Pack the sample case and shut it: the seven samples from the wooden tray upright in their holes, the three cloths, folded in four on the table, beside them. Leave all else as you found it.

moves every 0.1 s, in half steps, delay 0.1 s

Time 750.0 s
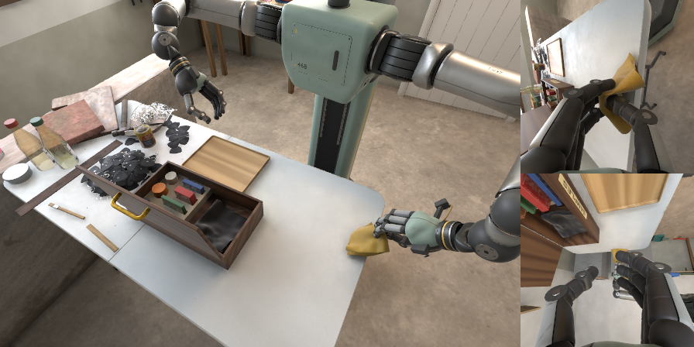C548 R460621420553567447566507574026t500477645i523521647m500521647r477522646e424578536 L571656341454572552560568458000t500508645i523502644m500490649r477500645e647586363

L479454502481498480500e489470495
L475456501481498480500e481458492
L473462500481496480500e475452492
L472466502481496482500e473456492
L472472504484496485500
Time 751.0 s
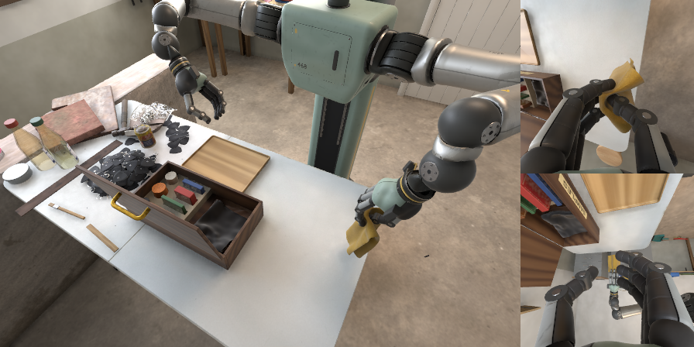C548 R460621420553567447566507574026t500477645i523521647m500521647r477522646e424578536 L557640340476594525578534448000t500508645i523502644m500490649r477501645e638570360

hold
hold
hold
hold
L484494506494498498500
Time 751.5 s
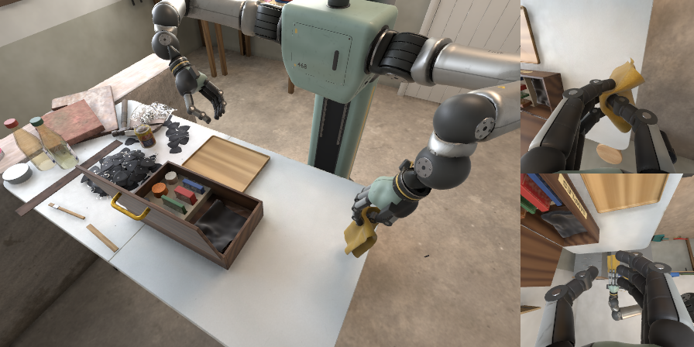C548 R460621420553567447566507574026t500477645i523521647m500521647r477522646e424578536 L556639340476594524578533448000t500508645i523502644m500490649r477501645e637570360

L464488508491496495500
L455486511489496495500
L453486511489496495500e460464494
L453488511489496495500e457454497
L453488511489496497500e453460496
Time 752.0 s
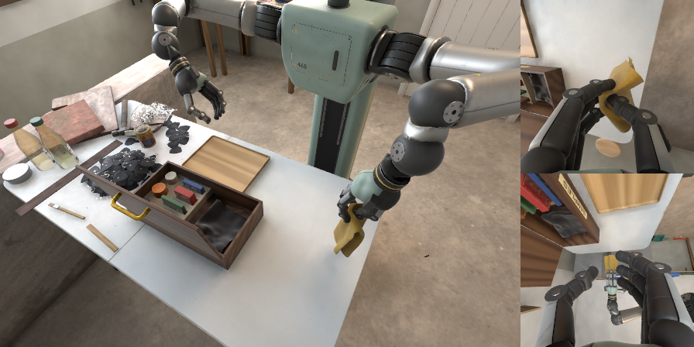C548 R459621420553567447566507574026t500477645i523521647m500521647r477522646e424578536 L547637341480597516581526448000t500508645i523502644m500490649r477501645e630565358

L453490509489496497500
L453492509489496495500
L453494509489496495500
L456496508489496497500
L456496506490498497500
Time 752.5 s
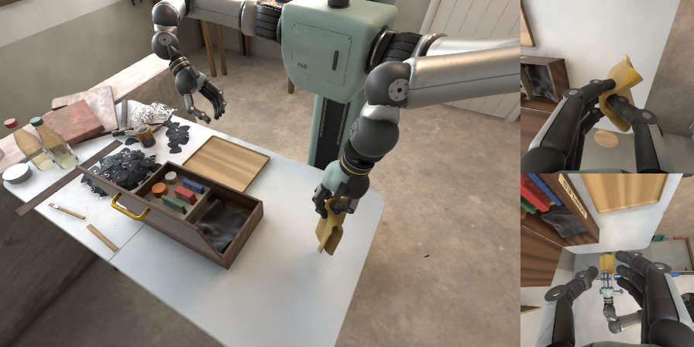C548 R459621420553567447566507574026t500477645i523521647m500521647r477522646e424578536 L534635343484599505584516448000t500508645i523502644m500490649r477501645e617556357

L456496506493498496500
L457498504
L457498504497498497500
L457498504
L457500504497500497500
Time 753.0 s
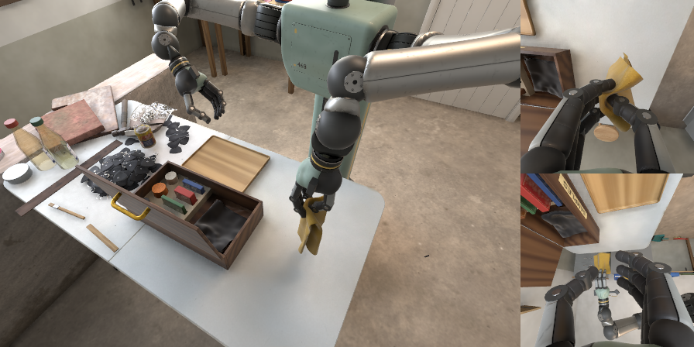C548 R459621420553567447566507574026t500477645i523521647m500521647r477522646e424578536 L522635344488599499586510449000t500508645i523502644m500490649r477501645e603552356

L458500502497500495500e439486509
L458498502
L458498502497498497500m500512495
L458500502497498497500
L458500500497500497500
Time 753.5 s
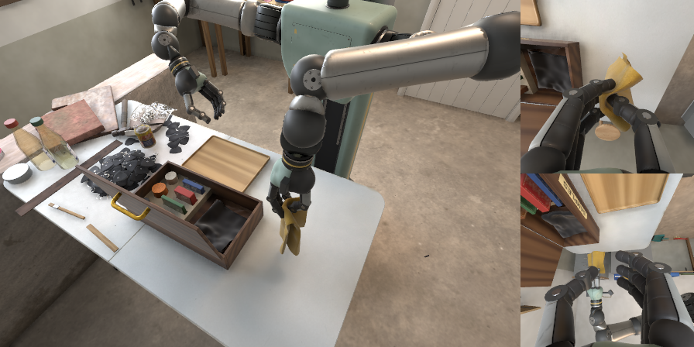C548 R459621420553567447566507574026t500477645i523521647m500521647r477522646e424578536 L509635344492600497586506450000t500508645i523502644m500490649r477501645e588549358

L458500500497500497500
L458502500497498497500
L458502500497498497500
L466500500
L477500501498500499500
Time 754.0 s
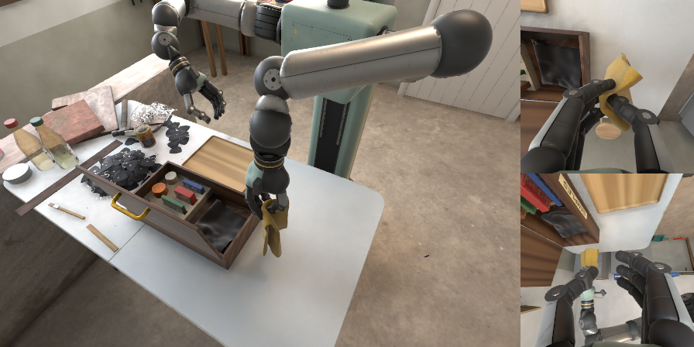C548 R459621420553567447566507574026t500477645i523521647m500521647r477522646e424578536 L497636343495600494587501451000t500508645i523502644m500490649r477501645e573549361

hold
L500500500
hold
hold
hold
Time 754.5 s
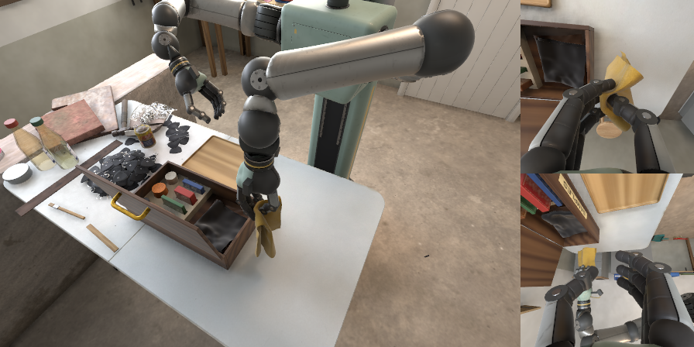C548 R459621420553566447566507574026t500477645i523521647m500521647r477522646e424578536 L494636343496600494587500451000t500508645i523502644m500490649r477501645e569550362

hold
L504498499
hold
L504498499
hold
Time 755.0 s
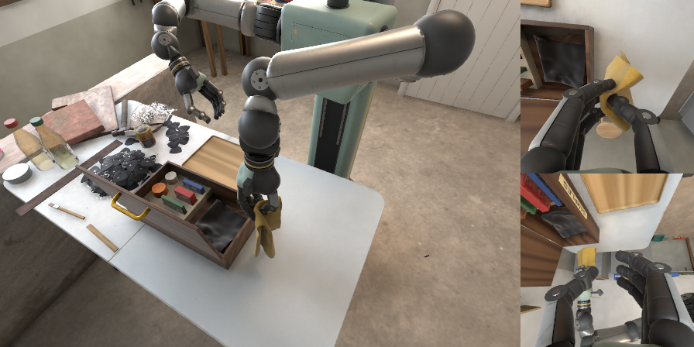C548 R459621420553566447566507574026t500477645i523521647m500521647r477522646e424578536 L494636343496600494587501451000t500508645i523502644m500490649r477501645e570550362

hold
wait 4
L500504500
L499510498501500498500
L495518496
L491522495
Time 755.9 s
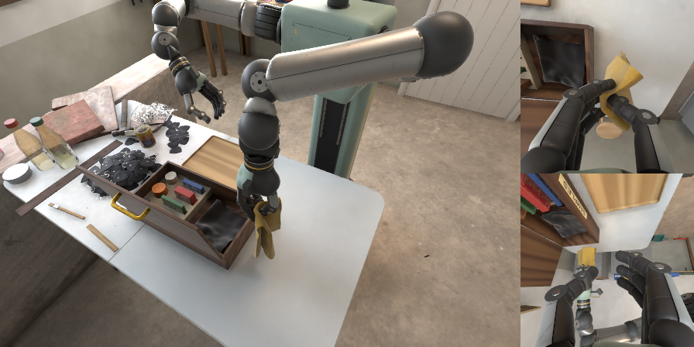C548 R459621420553566447566507574026t500477645i523521647m500521647r477522646e424578536 L494637343496600494587500451000t500508645i523502644m500490649r477501645e569550362

L490522499
L489520501499500502500
L489520503
L490520505
L486516510e479506506
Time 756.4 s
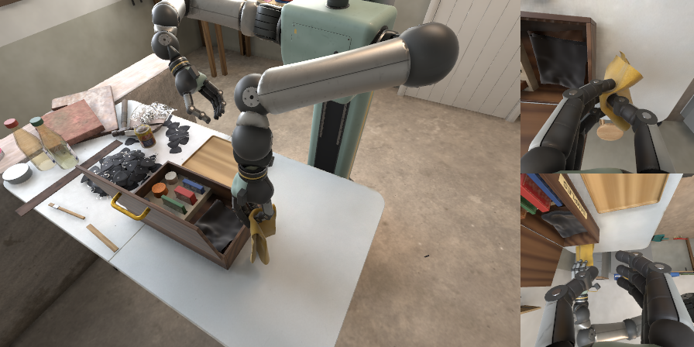C548 R459621420553566447566507574026t500477645i523521647m500521647r477522646e424578536 L490643342496600494587500451000t500508645i523502644m500490649r477501645e565554362

L484514512
L483514514
L483514514
L482510511498500499500
L479508513
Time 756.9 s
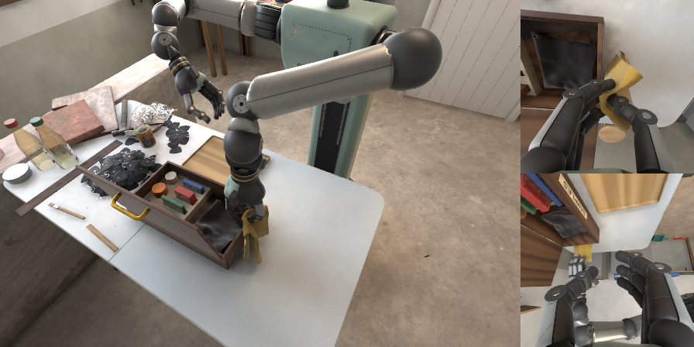C548 R459621420553566447566507574026t500477645i523521647m500521647r477522646e424578536 L485648345496600494587500451000t500508645i523502644m500490649r477501645e560556363

L481506515497500497500
L481506515497500497500
L481506515497500497500
L479506513
L479506513496500499500
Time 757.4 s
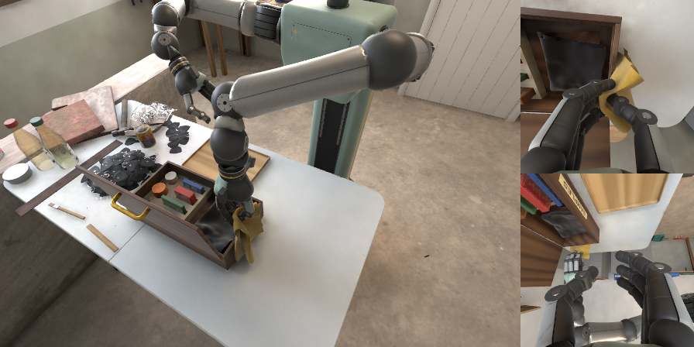C548 R459621420553566447566507574026t500477645i523521647m500521647r477522646e424578536 L479650349499600491587497451000t500508645i523502644m500490649r477501645e552558367

L481506513496500499500
L481508515497500497500
L481510515
L481510513498500499500
L481510513496500499500
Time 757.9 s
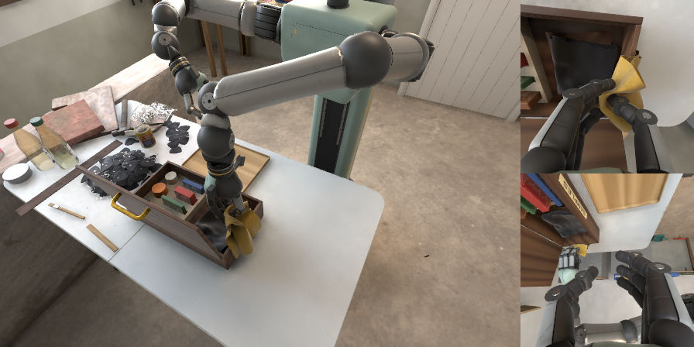C548 R459621420553566447566507574026t500477645i523521647m500521647r477522646e424578536 L473653352501599489587493451000t500508645i523502644m500490649r477501645e544560371

L481510513
L481510513499500498500
L483512514499500498500
L483512514496500499500
L484512510496500499500
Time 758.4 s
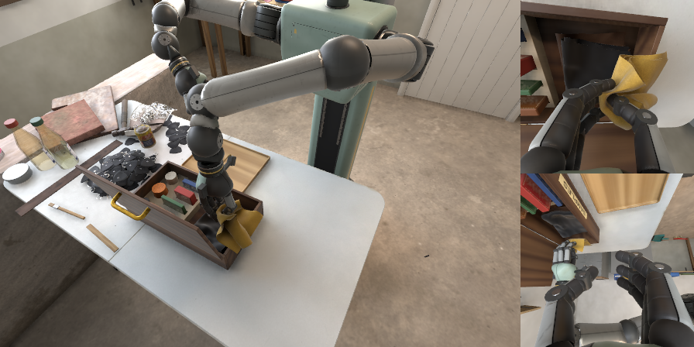C548 R459621420553566447566507574026t500477645i523521647m500521647r477522646e424578536 L467656356503599487586491451000t500508645i523502644m500490649r477501645e536563377

L484514512496500499500
L484516512
L484514512498500499500
L484514510497500497500
L484516510
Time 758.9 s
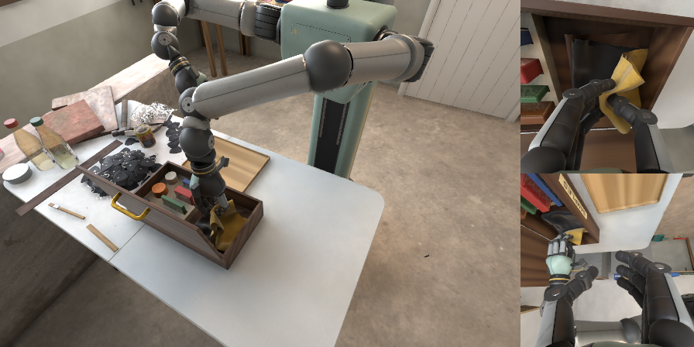C548 R459621420553566447566507574026t500477645i523521647m500521647r477522646e424578536 L462660358504599484586488451000t500508645i523502644m500490649r477501645e530568382

L484516512496500499500
L486516512
L486518512
L486516510498502499500
L486516510
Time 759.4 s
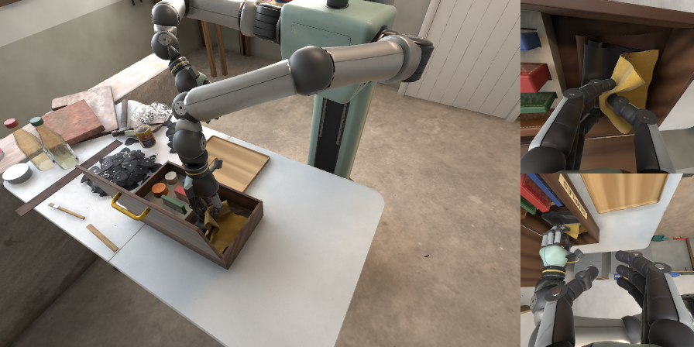C548 R459621420553566447566507574026t500477645i523521647m500521647r477522646e424578536 L457665361506598482586485451000t500508645i523502644m500490649r477501645e524573389

L488516511498500501500
L491514508
L494508505
L499504504
hold
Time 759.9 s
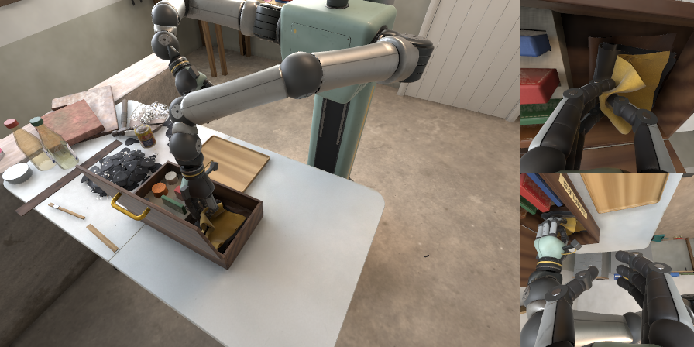C548 R459621420553566447566507574026t500477645i523521647m500521647r477522646e424578536 L453669363506598480586485451000t500508645i523502644m500490649r477501645e520578394

hold
hold
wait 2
L506498500
hold
hold
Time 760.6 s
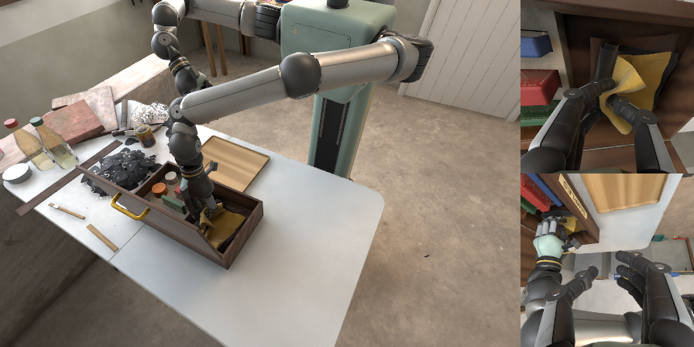C548 R459621420553566447566507574026t500477645i523521647m500521647r477522646e424578536 L453669364506598480586485451000t500508645i523502644m500490649r477501645e520578394

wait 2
Lt500493496i500497501m500508496r500498500
Lt500504499i500487502m500498497r500488501
Lt500513500i500479502m500491498r500482501
Lt500516500m500489498
Li500487501m500490500r500486501
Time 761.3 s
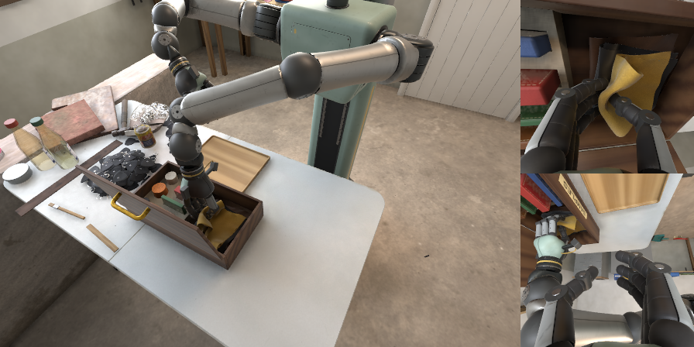C548 R459621420553566447566507574026t500477645i523521647m500521647r477522646e424578536 L453669363506598480586485451014t500516645i523486646m500484647r477486646e520578394

Li500493500r500492500
Lt500503500m500498500r500496500
hold
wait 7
L502498501502500501500
L501498502503500503500
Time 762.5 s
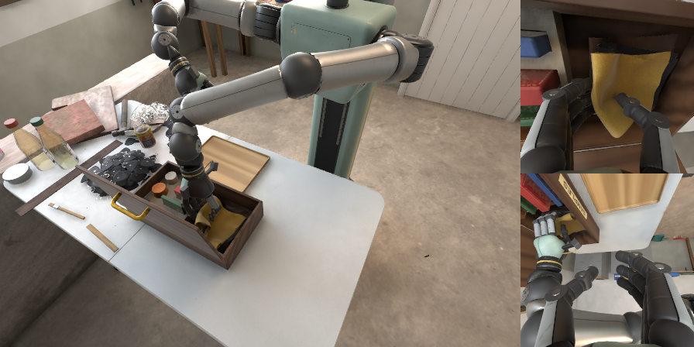C548 R459621420553566447566507574026t500477645i523521647m500521647r477522646e424578536 L453669363506598480586485451026t500523645i523479646m500479646r477479646e520578394

L499496504504500507500
L497494503505500512500
L496496505507500512500
L496496505507500512500
L496496505509500513500e521488471
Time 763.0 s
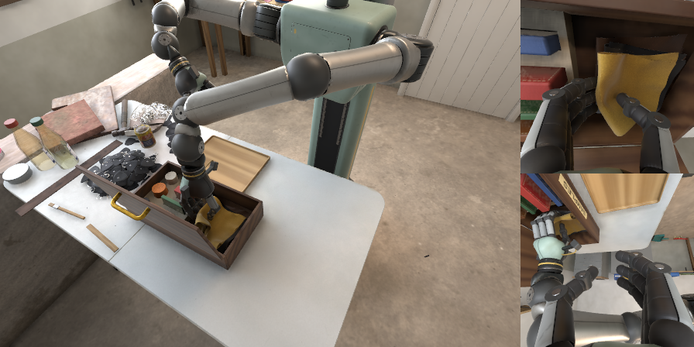C548 R459621420553566447566507574026t500477645i523521647m500521647r477522646e424578536 L451669364499599484587493451026t500523645i523479646m500479646r477479646e523576388

L496494505509500513500
L497494503507500511500
L499494504504500507500
L501496502503500505500
hold
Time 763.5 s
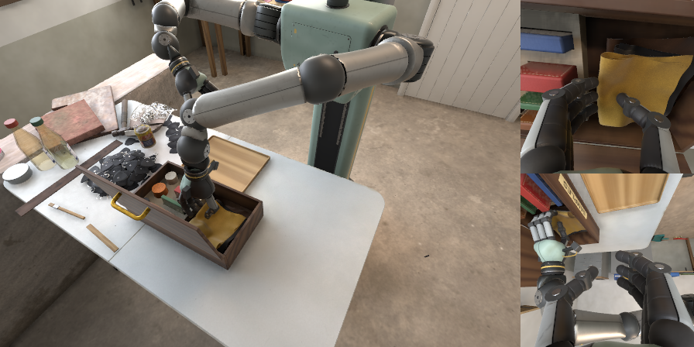C548 R459621420553566447566507574026t500477645i523521647m500521647r477522646e424578536 L450668366489599490587504451026t500523645i523479646m500479646r477479646e529574381

hold
hold
L504492501
L504484501
L504474499499500502500
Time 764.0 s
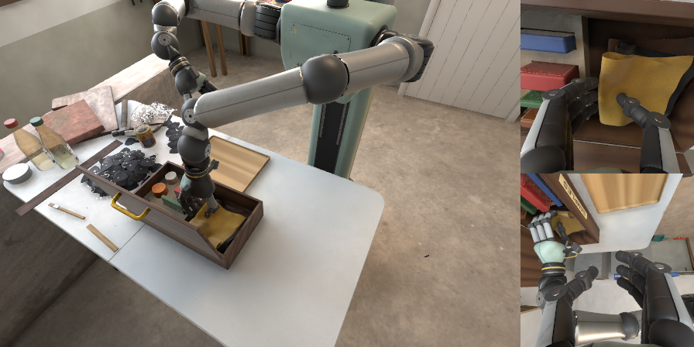C548 R459621420553566447566507574026t500477645i523521647m500521647r477522646e424578536 L449667366488599491587506451026t500523645i523479646m500479646r477479646e530573380

L504466499501500502500
L504464501
L504466501
L506468500
L509468498
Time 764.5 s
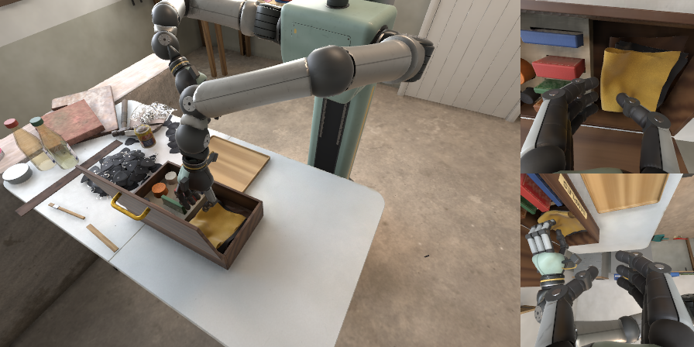C548 R459621420553566447566507574026t500477645i523521647m500521647r477522646e424578536 L450659366487599491587507451026t500523645i523479646m500479646r477479646e532569380

L513468498
L516470496
L520470496
L523472494498500499500
L525472493
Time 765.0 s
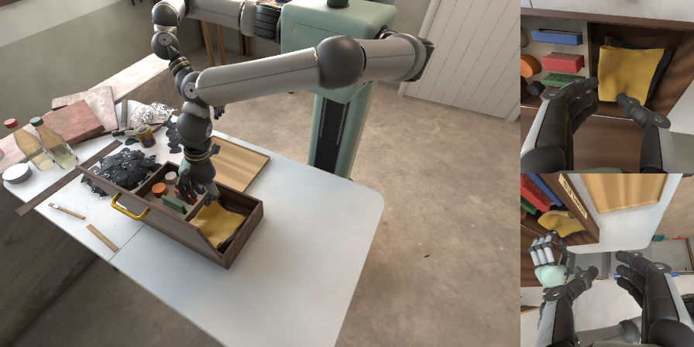C548 R459621420553566447566507574026t500477645i523521647m500521647r477522646e424578536 L453651365487599491587507451026t500523645i523479646m500479646r477479646e535564378

L527472494
L532474491501500498500
L532476491
L527480494
L520486496
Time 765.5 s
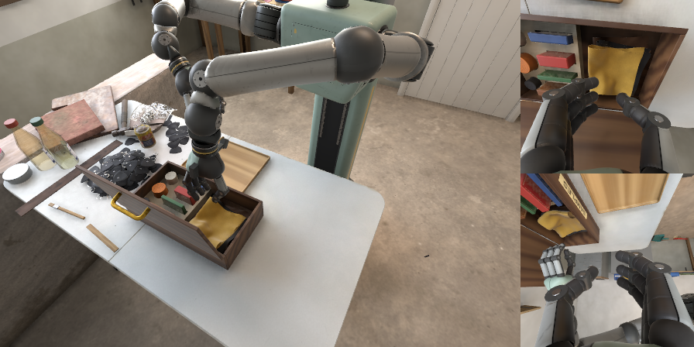C548 R459621420553566447566507574026t500477645i523521647m500521647r477522646e424578536 L460645362488599491587506451026t500523645i523479646m500479646r477479646e542558374

L513492498
L506496500
hold
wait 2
L501504496498500499500
L496510493499500498500
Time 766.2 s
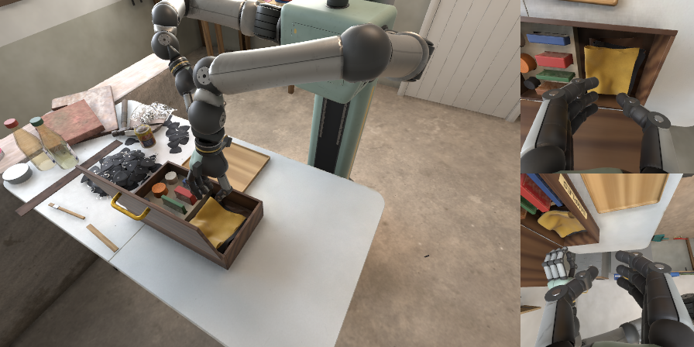C548 R459621420553566447566507574026t500477645i523521647m500521647r477522646e424578536 L462643362488599491587506451026t500523645i523479646m500479646r477479646e544557373

L493516489499500496500
L491522487497500495500
L493526488498500493500
L493524489498500493500
L493524489497500495500
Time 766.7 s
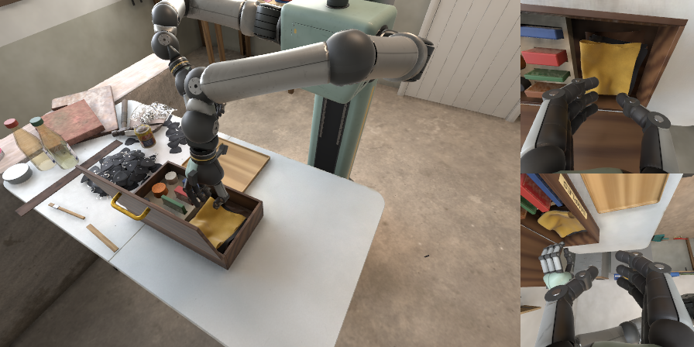C548 R459621420553566447566507574026t500477645i523521647m500521647r477522646e424578536 L460648359493599489587501451026t500523645i523479646m500479646r477479646e538561376

L495526490497500495500
L497526491497500495500
L495526494498500493500
L495528494500500494500
L497528497501500496500
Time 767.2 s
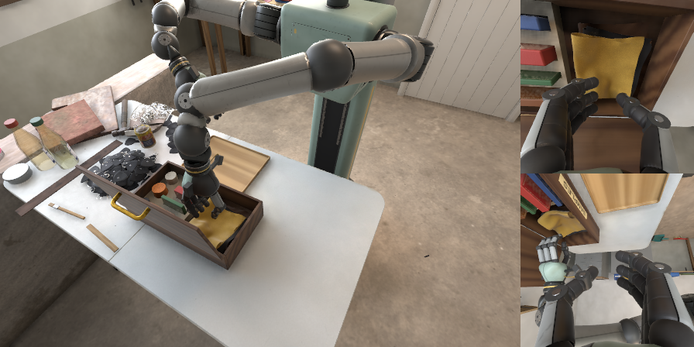C548 R459621420553567447566507574026t500477645i523521647m500521647r477522646e424578536 L458656356499599487587495451026t500523645i523479646m500479646r477479646e530567382

L499528498501500496500
L499528498501500496500
L501530498
L504528499
L507522498e494514505
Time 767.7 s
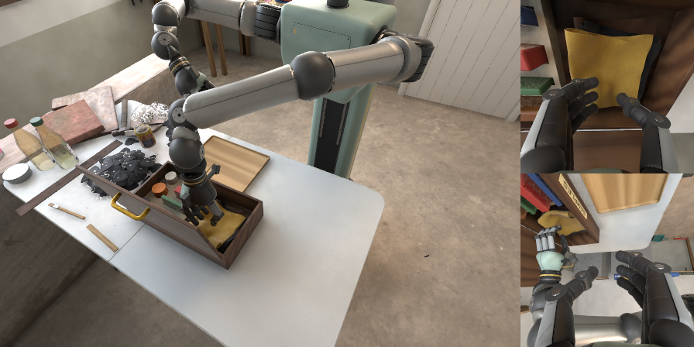C548 R459621420553566447566507574026t500477645i523521647m500521647r477522646e424578536 L456664355503599489587492451026t500523645i523479646m500479646r477479646e524575387

L507516498e494510506
hold
hold
hold
hold
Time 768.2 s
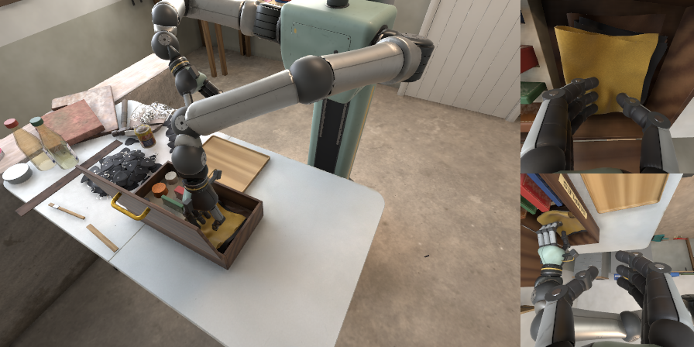C548 R459621420553566447566507574026t500477645i523521647m500521647r477522646e424578536 L456668355503599488587492451026t500523645i523479646m500479646r477479646e524577387

hold
L504502501
L504504501
L506506500
L506504500
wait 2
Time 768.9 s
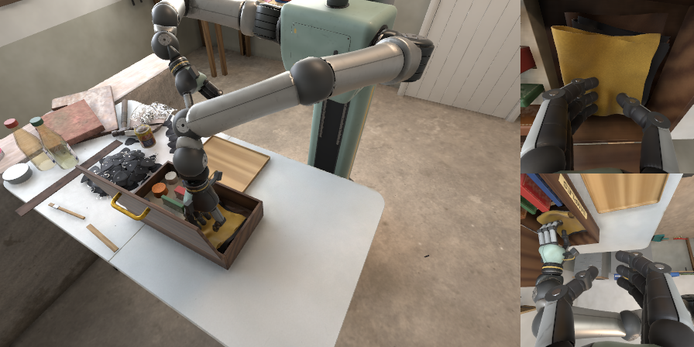C548 R459621420553566447566507574026t500477645i523521647m500521647r477522646e424578536 L457669355503599488587492451026t500523645i523479646m500479646r477479646e525577386

hold
L506486500t500504500i500496500m500496500r500496500
L508472500499500502500t500508500i500492500m500492500r500492500
L508458500499500504500t500509500i500491500m500491500r500491500
L510450501499502504500
L511448503498510501500m500497500
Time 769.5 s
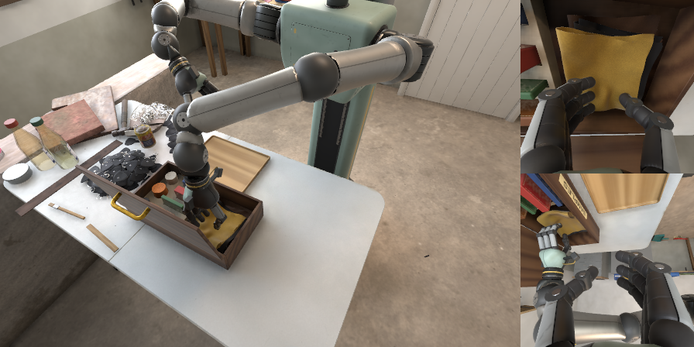C548 R459621420553566447566507574026t500477645i523521647m500521647r477522646e424578536 L457664354501599488587493451038t500528645i523473646m500473647r477473646e527573384

L513452504494520498500
L513454506493526496500
L515456507495528496500
L515458507495528496500
L513458504494528498500
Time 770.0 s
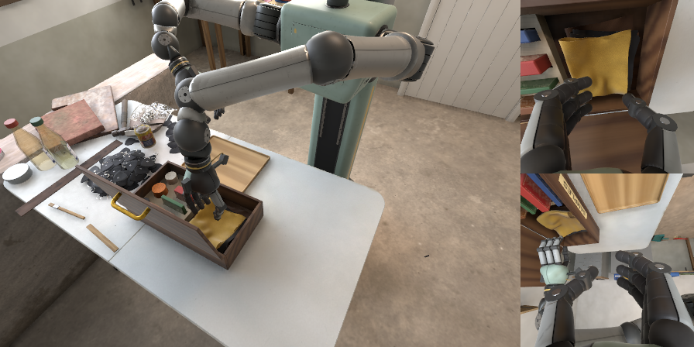C548 R459621420553566447566507574026t500477645i523521647m500521647r477522646e424578536 L460652355500599483576489436045t500532645i523469646m500470647r477470646e532562382

L513460504494528498500e512460510
L511462503493528496500e510466514
L510462501493528496500e509472511
L509462497493528496500
L510464495493528496500
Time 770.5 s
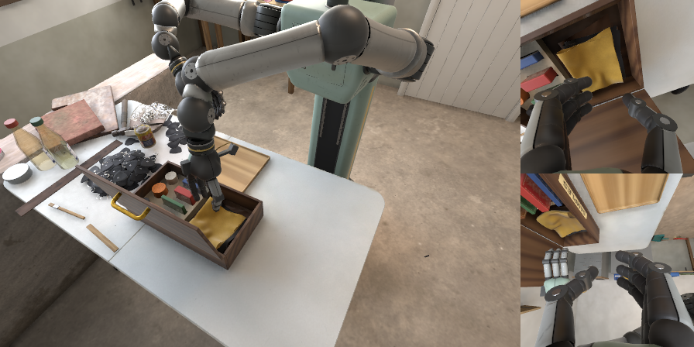C548 R459621420553566447566507574026t500477645i523521647m500521647r477522646e424578536 L462641356498598478556483419045t500532645i523469646m500470647r477470646e536552384

L510466495495528496500
L508466494495528496500
L509466492492526498500
L509466490492526498500
L509468490493528496500
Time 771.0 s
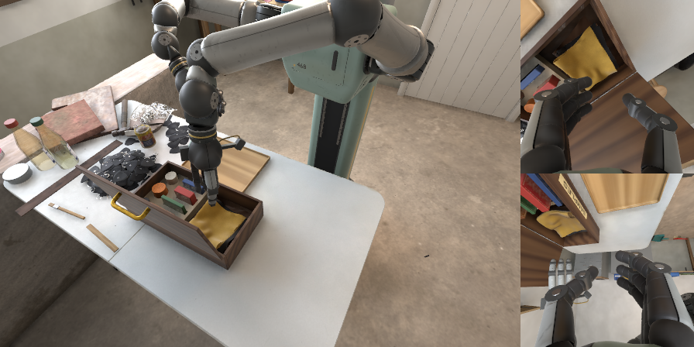C548 R459621420553566447566507574026t500477645i523521647m500521647r477522646e424578536 L463632354495596473533476409045t500532645i523469646m500470647r477470646e541545385

L505468489493528496500
L506468487493526496500
L506470487493526496500
L507470485494528498500e512492493
L507470485494528498500e513494491
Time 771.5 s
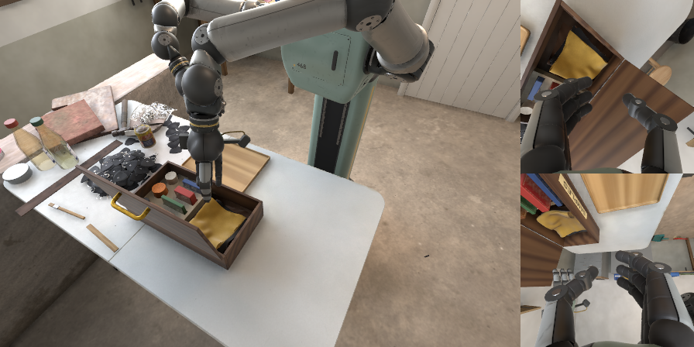C548 R459621420553566447566507574026t500477645i523521647m500521647r477522646e424578536 L464624351491595468507469405045t500532645i523469646m500470647r477470646e545539387

L505468483493528496500e511492497
L503468482493528496500e507494498
L500468479493528496500e506500494
L496468472492526498500
L493466462492526498500e497506497
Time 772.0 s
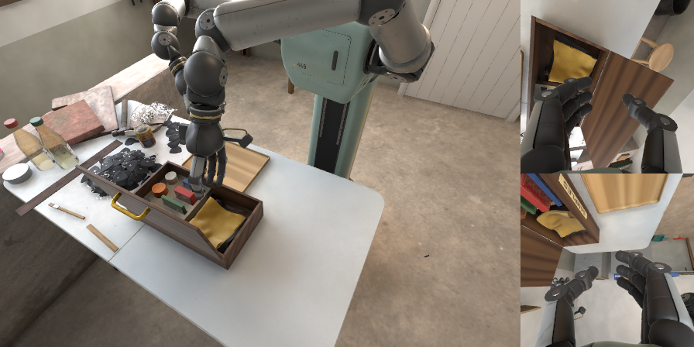C548 R459621420553566447566507574026t500477645i523521647m500521647r477522646e424578536 L465615346486593466481464409045t500532645i523469646m500470647r477470646e549536385

L488468457493528496500e489514497
L485472454495526496500e484516499
L483482453494522498500e477522499
L480492456494518498500e471532498
L478502456e457542504
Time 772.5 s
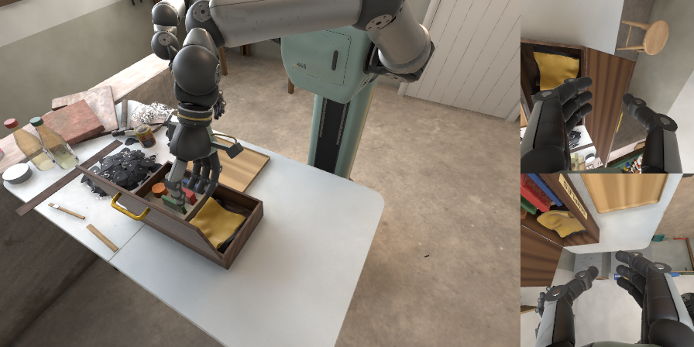C548 R459621420553566447566507574026t500477645i523521647m500521647r477522646e424578536 L460608334481592465459460418045t500532645i523469646m500470647r477470646e547539384

L478506456e450550508
L481510465e453552509
L487510473e462544509
L496506486
hold
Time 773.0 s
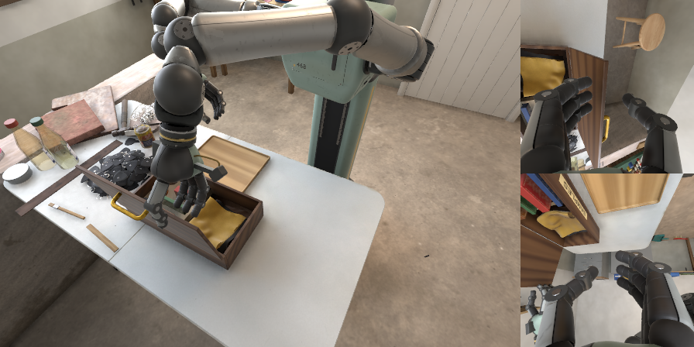C548 R459621420553566447566507574026t500477645i523521647m500521647r477522646e424578536 L454610323480591465455460420045t500532645i523469646m500470647r477470646e536550385

hold
hold
hold
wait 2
L505500504
hold
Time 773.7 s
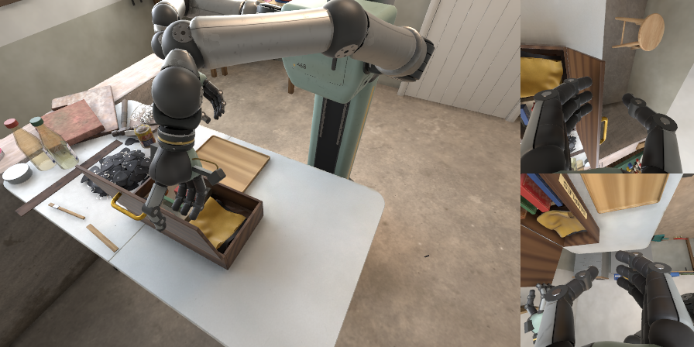C548 R459621420553566447566507574026t500477645i523521647m500521647r477522646e424578536 L454610323480591464455459421045t500532645i523469646m500470647r477470646e536551386

hold
hold
L506506502
L506512502
L507520504
L506524506
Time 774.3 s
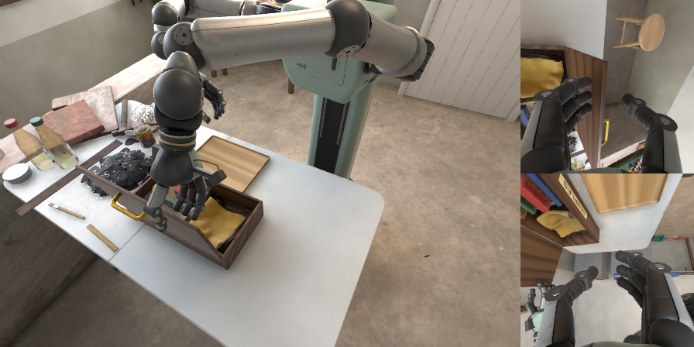C548 R459621420553566447566507574026t500477645i523521647m500521647r477522646e424578536 L454612323480591464455459421045t500532645i523469646m500470647r477470646e536550385

L506526506
L507524504
L505520506
L505516504
L507508504
